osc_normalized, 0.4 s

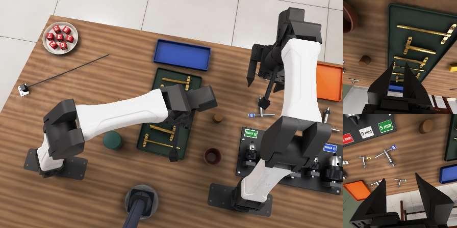R 398 -294 118, 0 1 -100, 4 100 1, 75. L 254 -68 61, 21 -6 -98, 11 99 -4, 28. Camera 92 -77 943, 21 4 -98, 19 -98 0

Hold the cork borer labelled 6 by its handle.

[0.000, 0.000, 0.000, 0.000, 0.000, 0.000, -1.00, -0.030, 0.039, -0.091, 0.029, 0.028, -0.008, 0.25]
